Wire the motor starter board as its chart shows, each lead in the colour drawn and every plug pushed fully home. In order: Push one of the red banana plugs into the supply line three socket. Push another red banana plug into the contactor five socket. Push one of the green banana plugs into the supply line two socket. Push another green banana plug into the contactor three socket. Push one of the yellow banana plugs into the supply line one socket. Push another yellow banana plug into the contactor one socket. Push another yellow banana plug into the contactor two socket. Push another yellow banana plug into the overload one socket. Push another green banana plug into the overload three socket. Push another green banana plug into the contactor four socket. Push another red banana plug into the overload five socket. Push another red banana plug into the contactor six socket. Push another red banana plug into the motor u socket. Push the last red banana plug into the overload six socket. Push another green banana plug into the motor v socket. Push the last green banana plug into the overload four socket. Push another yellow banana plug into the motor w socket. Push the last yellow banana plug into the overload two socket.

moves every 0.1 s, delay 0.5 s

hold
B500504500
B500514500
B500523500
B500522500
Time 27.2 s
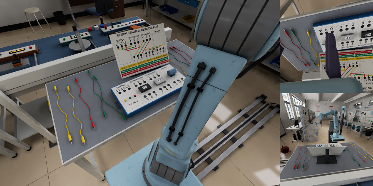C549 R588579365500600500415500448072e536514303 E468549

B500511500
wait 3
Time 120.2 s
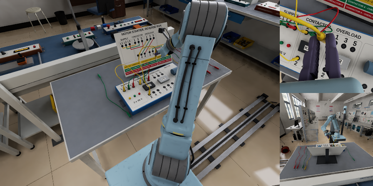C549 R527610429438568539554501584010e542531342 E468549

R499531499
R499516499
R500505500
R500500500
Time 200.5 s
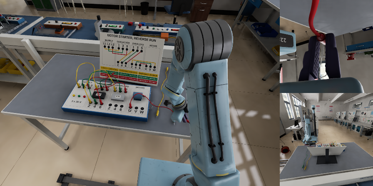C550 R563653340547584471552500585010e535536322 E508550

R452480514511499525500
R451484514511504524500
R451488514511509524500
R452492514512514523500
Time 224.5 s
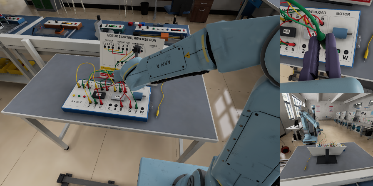C550 R493596367491564576599499512010e553517291 E508550

R477519504509514498500e455526525
R484518502507510498500
R492517502505507499500
R494516501504506499500
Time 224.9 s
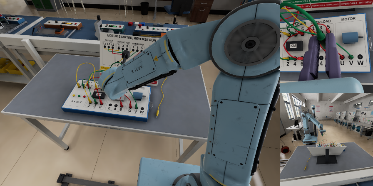C550 R483600369506554584600500493010e541523304 E508550

R494517501504506499500
R493518502504506499500
R494518502503506498500e467510491
R496520501502506498500e459505476
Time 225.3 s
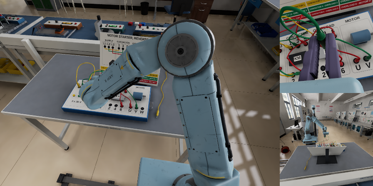C550 R474608371524543587597499474010e523533314 E508550

R497520498503505499500e457505469
R499522500502504500500e459509470
R499522500502504499500e461513472
R499522499502504499500e463516474
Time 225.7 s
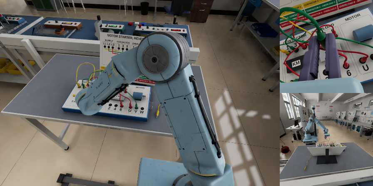C550 R471615372532538587594500465010e513540317 E508550

R498526497502503499500e461521473
R498534492501503499500e455529466
R498536487501502500500e456532463
R497525483e469523466
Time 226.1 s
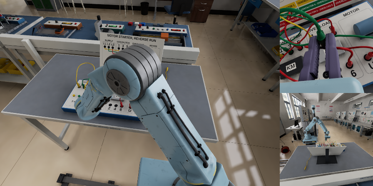C550 R469624372540534585591500458010e495543306 E508550

R499513484e483512476
R499506490e492505488
hold
hold
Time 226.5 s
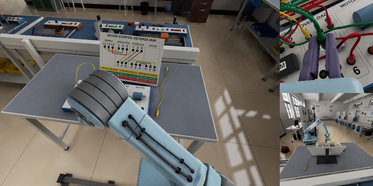C550 R469636370545530584588499453010e477553294 E508550

hold
hold
hold
R501501499501500499500
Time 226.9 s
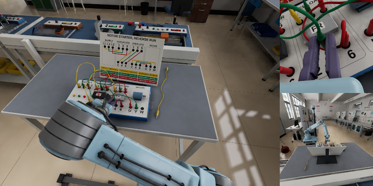C550 R468643365545530584588500453010e468559283 E508550

R501503499e494507494
R501504499501500499500
R500504500
R500505500
R500506500e495507497
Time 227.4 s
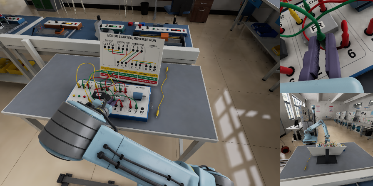C550 R468643365545530584588500453010e468560283 E508550

R500508500e493509494
R500510500e493511495
R500511500e493511496
R500512500e494511497
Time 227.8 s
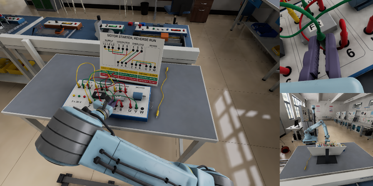C550 R468645364545528584588500453010e466562281 E508550

R501510500e495509498
R501510500
R501506500
R500503500e498503496
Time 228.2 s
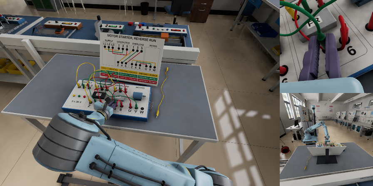C550 R468648365545528585588500453010e464565280 E508550

R500504500e497504494
R501505500e496506495
R501506500
hold
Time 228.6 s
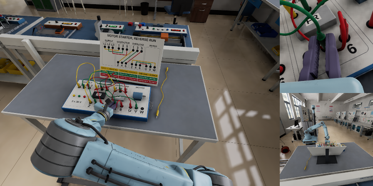C550 R468650365545527585588500453010e462568278 E508550

hold
R500497500e500498495
R500488500e502492489
R501475500e504487484
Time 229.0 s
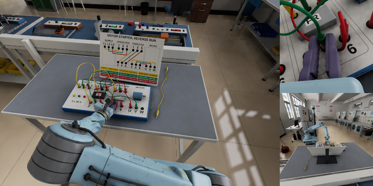C550 R468649365545527585588500453010e461569276 E508550

R501466500e507481484
R501465501
R503468504
R506478508
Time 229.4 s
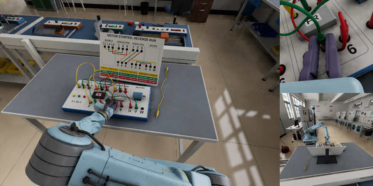C550 R468649364545528584588499453010e461569274 E508550

R508490510
R506509507
R502524502
R499530500
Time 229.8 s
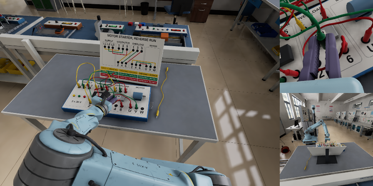C550 R469635365545528584588500453010e464562269 E508550

R499528500e486526498
R499521499e488522494
R497513496e492514492
R494505492e496506491
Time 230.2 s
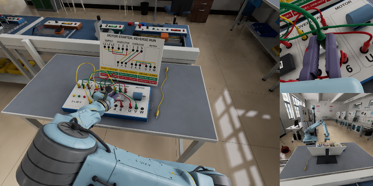C550 R471634368546528584588500453010e466559271 E508550

R490501487
R488500485
R490500487
R496500495
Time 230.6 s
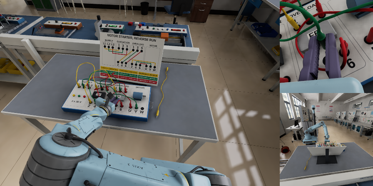C550 R471644368546528584588499453010e460569270 E508550

R502500503
R506500508
R506500508
R504501505
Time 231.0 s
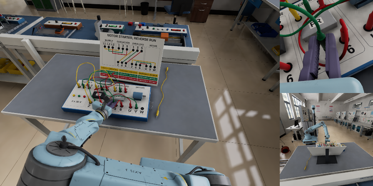C550 R467645362545528585588500453010e459570266 E508550

hold
R500503500
R500505500
R500508500
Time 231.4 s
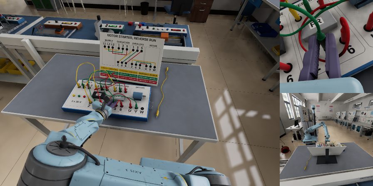C550 R467645363546528584588499453010e459570266 E508550

R500510500
R500512500
R500512500e495511497
R500511500e494513494
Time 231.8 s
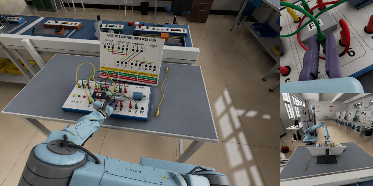C550 R468646364545528584588500453010e459571267 E508550

R500510500e495511495
R500504500e499503498
R500501500e501499500
R500502500
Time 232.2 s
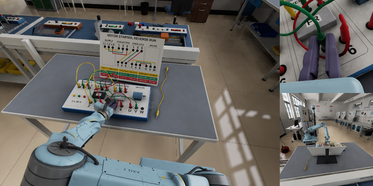C550 R468649365546527585588500453010e457574267 E508550

R500504500
hold
hold
R500504500499500500510
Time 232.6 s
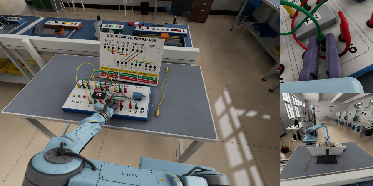C550 R468650365546527585588500453010e456578265 E508550

R500504500499500500508
hold
hold
R500500499
R500500497
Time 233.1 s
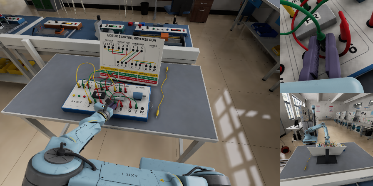C550 R468650365546528585588500453011e456578265 E508550

R498494492
R493486486499499500500
R491474483496494502500
R493462484492487504500
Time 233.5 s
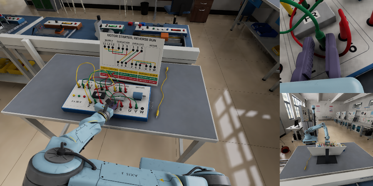C550 R468651364546528584588499453018e456578265 E508550

R499456487488481505500
R504462492484478505500e539442486
R507470496483478504505e536454489
R509478498485480502500e539457505
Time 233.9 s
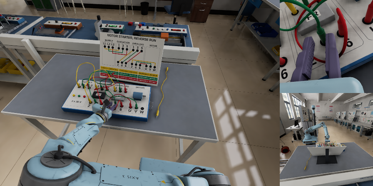C550 R466647360544529585589499454018e457574262 E508550

R510482499487482501500e549452523
R513483500486481500500e559452532
R516482498484478499500
R521482498483475498500
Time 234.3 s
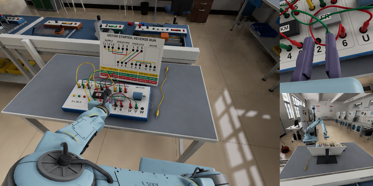C550 R466631356520546587597499477018e471550255 E508550

R523484498483475496500
R525486499483475494500
R526489498483476492500
R532491500482477489500
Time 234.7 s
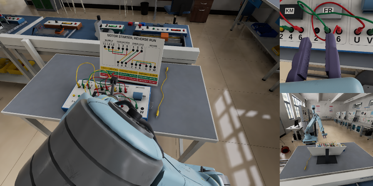C550 R471622354492566574599499511023e491531262 E508550

R536493501481479486500e508499516
R540496502480484484500e500503520
R544499503479491481500
R544502503479499480500
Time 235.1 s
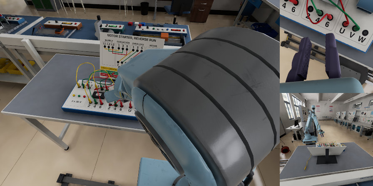C550 R482615353475584549588500547023e514519270 E508550

R544505506479506481500
R541509508479513483500
R536513508481519485500
R532518508483523488500
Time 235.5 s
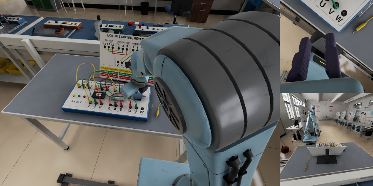C550 R498613353485598516572500569023e519518276 E508550

R529522508486526492500
R526527509489529495500
R522530508493530497500
R518535507497530499500
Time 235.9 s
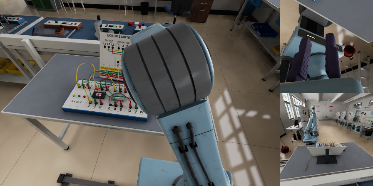C550 R516615355510598485580501560023e509525288 E508550

R514540508499529500500
R510543508500526500500
R507545508500520500500
R504540506501513500500
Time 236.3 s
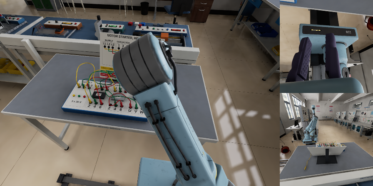C550 R527623358511593464596500529023e503538306 E508550

R502532505501506500500
R501520503501502500500
R501509501
R500502500
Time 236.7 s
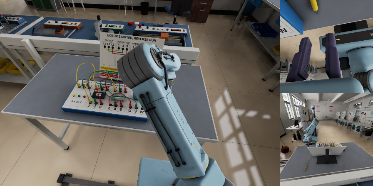C550 R534643361493591459598499482023e502551321 E508550

hold
hold
hold
R495504493494500502500
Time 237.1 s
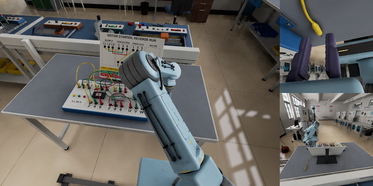C550 R535655363489591461596499473023e501561329 E508550

R490509486489499503500
R489515486487499503500
R491517488489500503500
R494516492493500502500
R497511496
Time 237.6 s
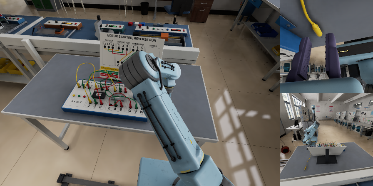C550 R535655363489591460596500473023e501561329 E508550

R499506499
hold
hold
R500500500500500500476
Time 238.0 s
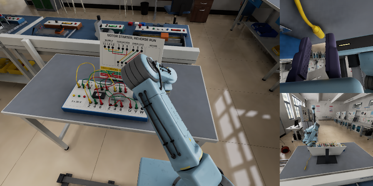C550 R531662357486582445597500474023e501566333 E508550

hold
hold
hold
hold
hold
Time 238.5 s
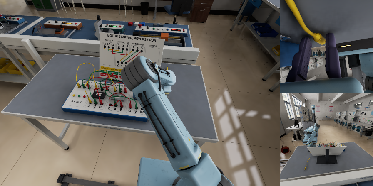C550 R530664357486582444597499474023e501569334 E508550

hold
hold
R504485498
R509470495501499500500
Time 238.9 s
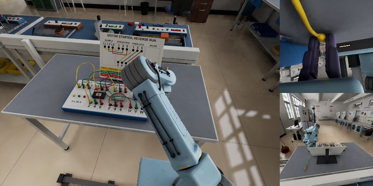C550 R530664357486582444597499474011e501569334 E508550

R519460489503495500500
R528457484505489499500
R534457481509483499500
R535461480512479499500
R535466481514476499500
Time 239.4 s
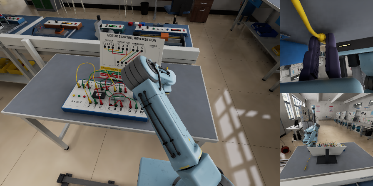C550 R531662356486582444597499474010e501567333 E508550

R534469481515474501500
R533472482515474503500
R533474482516474504500
R533475482515475505500
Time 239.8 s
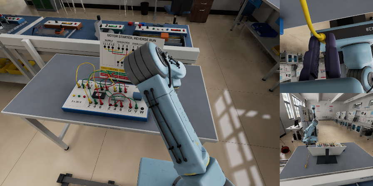C550 R542644350494587450599501489010e506550323 E508550

R532476482514477506500
R528477483513479508500e551473450
R522476484512481509500e548480450
R509479490512483509500e549486451
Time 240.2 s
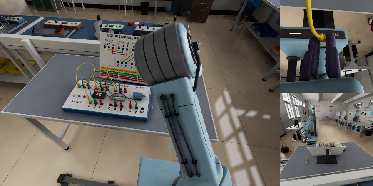C550 R556630342507595471597501526010e515531305 E508550

R482485503513484512500e543492461
R458492516513485514500e523498481
R446497523513487515500e502500498
R446499522513491516500
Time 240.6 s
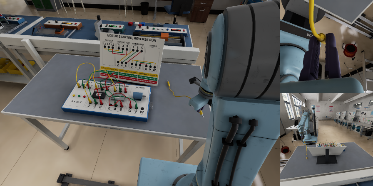C550 R570619334503600495582501558010e536516283 E508550

R450500521512495516500
R451501521511497516500
R452503521511499516500
R452504520510501516500
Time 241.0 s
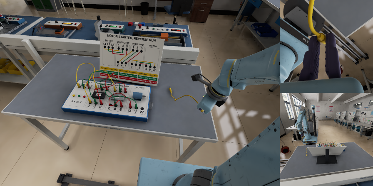C550 R564613335485598512565500576010e552512268 E508550

R452506521510502515500
R452509521510502514500
R452516522510503514500
R458529519508503512500
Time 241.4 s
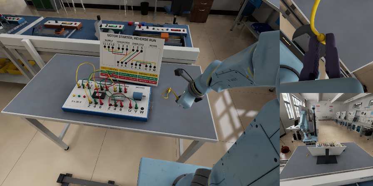C550 R542613344462589527557500582010e546512272 E508550

R466541516507503509500
R479548510504503505500
R491547505502502503500
R498538502
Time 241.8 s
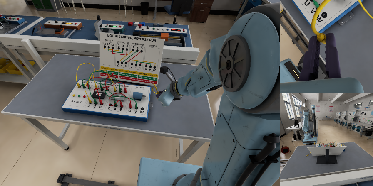C550 R521615353445573539558500581010e535516282 E508550

R500527500
R501513499
hold
hold
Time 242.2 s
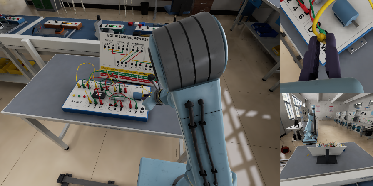C550 R507628359438562547561500580010e516528301 E508550

hold
hold
R500504501501500500500
R500508501502500499500
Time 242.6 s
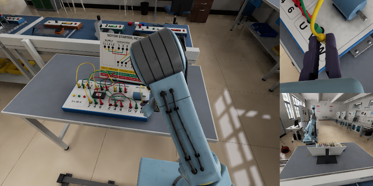C550 R506642360437561549561501579010e510538312 E508550

R500508501
R500506500
R501505500
R500506500
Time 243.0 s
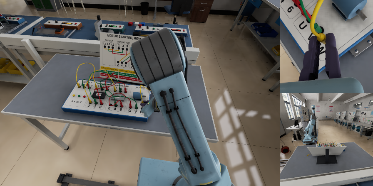C550 R506642360437561549561501579010e510538313 E508550

R500508500
R500510500
R500511500
R500511500
